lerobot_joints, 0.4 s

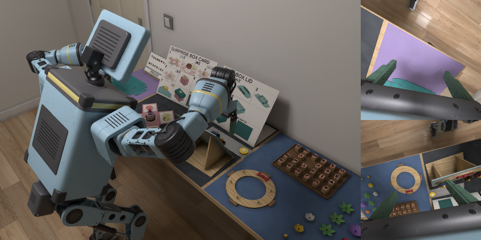R joints 33 117 16 105 122 -100 20, 378 -463 1127, 0 0 -100, 0 100 0, 110. L joints 109 93 -76 128 -88 92 -129, 352 435 913, 0 0 -100, -27 96 0, 109. Torso joints 373. Base. Camera -358 -1105 1917, 51 60 -62, 75 -66 -3
{"right_j1.pos": 33.3, "right_j2.pos": 117.3, "right_j3.pos": 15.7, "right_j4.pos": 104.6, "right_j5.pos": 121.9, "right_j6.pos": -100.2, "right_j7.pos": 20.5, "right_grip.pos": 100, "left_j1.pos": 108.8, "left_j2.pos": 92.8, "left_j3.pos": -76.1, "left_j4.pos": 127.7, "left_j5.pos": -87.6, "left_j6.pos": 92.5, "left_j7.pos": -129.4, "left_grip.pos": 99, "t1.pos": 372.6, "forward.pos": 0.0, "left.pos": 0.0, "turn_left.pos": 0.0}

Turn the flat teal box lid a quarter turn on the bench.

{"right_j1.pos": 33.4, "right_j2.pos": 117.2, "right_j3.pos": 15.7, "right_j4.pos": 104.6, "right_j5.pos": 121.8, "right_j6.pos": -100.3, "right_j7.pos": 20.5, "right_grip.pos": 100, "left_j1.pos": 108.8, "left_j2.pos": 92.8, "left_j3.pos": -76.1, "left_j4.pos": 127.8, "left_j5.pos": -87.6, "left_j6.pos": 92.5, "left_j7.pos": -129.3, "left_grip.pos": 99, "t1.pos": 372.6, "forward.pos": -17.6, "left.pos": 68.3, "turn_left.pos": 0.0}
